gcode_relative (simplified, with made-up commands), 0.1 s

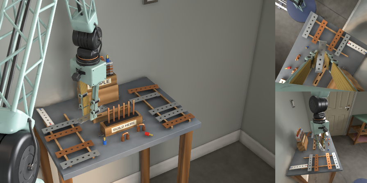R 575 -410 918, 3 5 -100, 93 36 4, 31. Base. Camera -597 18 1795, 74 -41 -53, -49 -87 -1

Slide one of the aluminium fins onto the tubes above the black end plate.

G91 G1 X-3.0 Y-14.4 Z18.1 A-0.5 B0.4 C-3.1 S22.2
